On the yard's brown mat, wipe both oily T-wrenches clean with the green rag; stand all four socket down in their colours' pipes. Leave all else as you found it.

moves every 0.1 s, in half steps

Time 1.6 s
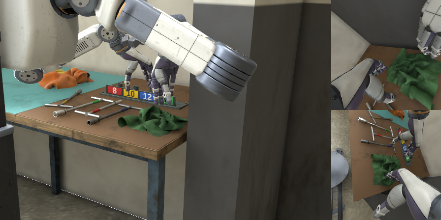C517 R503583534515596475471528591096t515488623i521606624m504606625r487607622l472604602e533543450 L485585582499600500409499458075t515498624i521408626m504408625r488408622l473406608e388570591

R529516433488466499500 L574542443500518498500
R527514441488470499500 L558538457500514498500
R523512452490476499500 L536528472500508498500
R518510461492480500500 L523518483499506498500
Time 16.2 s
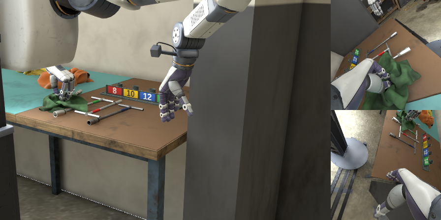C517 R512587516525592470445539574096t515488623i521606624m504606625r487607622l472604602e539492448 L409606614500600499408500539000t515462625i524450626m504452625r487453621l473451609e317556588

L486490497500518500500
L473486493500530500500
L453492488500536500500
L449504489500534500500
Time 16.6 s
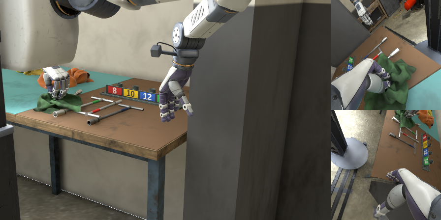C517 R512587516525592470445539574096t515488623i521606624m504606625r487607622l472604602e539492448 L403604613500600500417500556000t515462625i524450626m504452625r487453621l473451609e315553589

L469514492
L484518498500506500500
L474510506
L474502506
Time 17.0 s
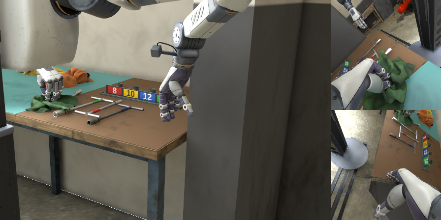C517 R512587516525592470444539574096t515488623i521606624m504606625r487607622l472604602e539492448 L397606612500600500422500563000t515462625i524450626m504452625r487453621l473451609e312550588

L524504496
L552504491
L502504500
L459504508
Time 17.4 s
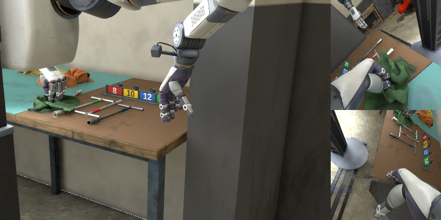C517 R512587516525592470444539574096t515488623i521606624m504606625r487607622l472604602e539492448 L400606612500600500423500563000t515462625i524450626m504452625r487453621l473451609e314552589

L500504500
L541504492
L500504502
L461504509
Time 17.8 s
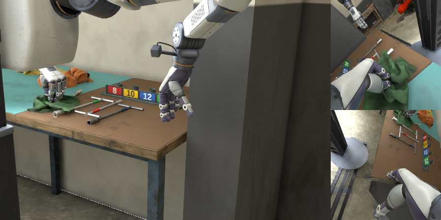C517 R512587516525592470444539574096t515488623i521606624m504606625r487607622l472604602e539492448 L400606612500600500423500563000t515462625i524450626m504452625r487453621l473451609e314552589

L500504500
L541504492
L500504500
L461504509
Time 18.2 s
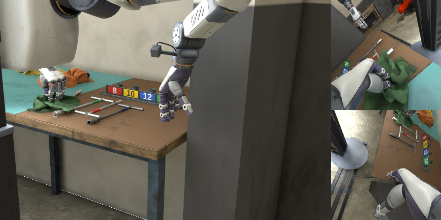C517 R513587516525592470444539574096t515488623i521606624m504606625r487607622l472604602e539492448 L398606612500600500422500563000t515462625i524450626m504452625r488453621l473451609e314552589

L500504500
L539504491
L500504500
L454500511
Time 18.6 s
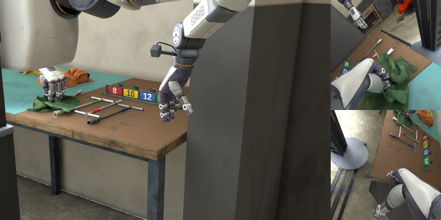C517 R513587516525592470444539574096t515488623i521606624m504606625r487607622l472604602e539492448 L398606612500600500422500563000t515462625i524450626m504452625r488453621l473451609e314552589

L476488504
L528482495
L569486489
L584496486
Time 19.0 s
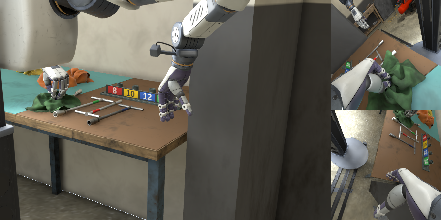C517 R512587516525592470445539573096t515488623i521606624m504606625r487607622l472604602e539492448 L405604611500600500422500563000t515462625i524450626m504452625r487453621l473451609e316553590

L582506486
L565510488
L533516494
L513516497
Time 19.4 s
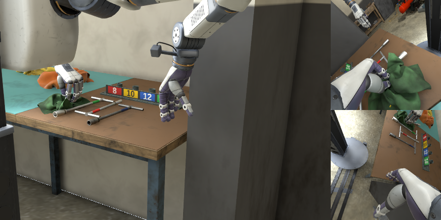C517 R512587516525592470445539573096t515488623i521606624m504606625r487607622l472604602e539492448 L416606609500600500422500563000t515462625i524450626m504452625r487453621l473451609e326560592

L524510496
L524504496
L476502504
L448502509
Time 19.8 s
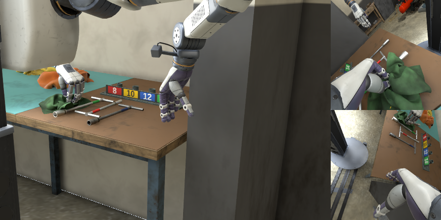C517 R513588516525592470444539574096t515488623i521606624m504606625r487607622l472604602e539492448 L415606609500600500422500563000t515462625i524450626m504452625r488453621l473451609e327561592

L498504501
L541504494
L498504501
L459504508
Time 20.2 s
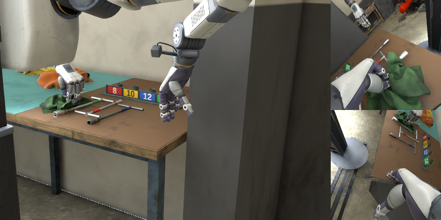C517 R512587516525592470444539574096t515488623i521606624m504606625r487607622l472604602e539492448 L417606609500600500422500563000t515462625i524450626m504452625r487453621l473451609e327560592

L498504500
L539504493
L498504501
L459504508
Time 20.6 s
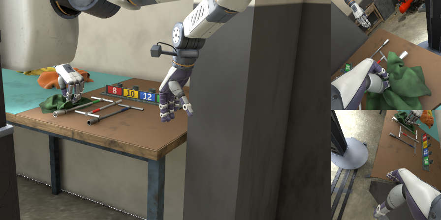C517 R513588516525592470444539574096t515488623i521606624m504606625r487607622l472604602e539492448 L415606609500600500422500563000t515462625i524450626m504452625r488453621l473451609e327560592

L498504500
L539504493
L498504501
L458504510
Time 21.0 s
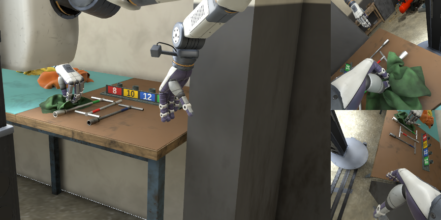C517 R513588516525592470444539574096t515488623i521606624m504606625r487607622l472604602e539492448 L415606609500600500422500563000t515462625i524450626m504452625r488453621l473451609e327560592

L500504500
L552504491
L550504492
hold
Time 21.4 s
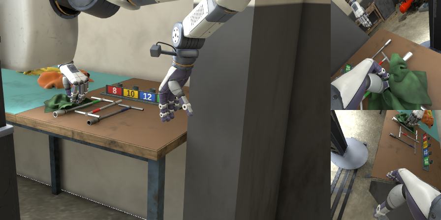C517 R512587516525592470444539573096t515488623i521606624m504606625r487607622l472604602e539492448 L421606608500600500422500563000t515462625i524450626m504452625r488453621l473451609e331562593

L502504499
hold
hold
L503478497500496500500
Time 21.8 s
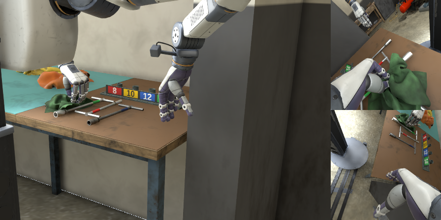C517 R512587516525592470445539574096t515488623i521606624m504606625r487607622l472604602e539492448 L421606608500600500422500563000t515462625i524450626m504452625r488453621l473451609e331562593

L505452489500492500500
L508426484500488500500
L511406480500484500500
L519400474500480500500
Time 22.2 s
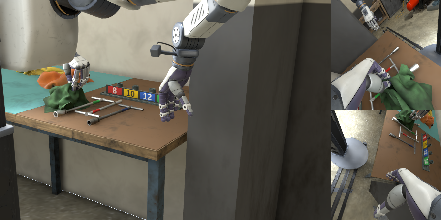C517 R512587516525592470445539574096t515488623i521606624m504606625r487607622l472604602e539492448 L423591605500600500417500556000t515462625i524450626m504452625r487453621l473451609e330559596

L529408466498474500500
L544428458498468500500
L554456450500466500500
L561480445500464500500
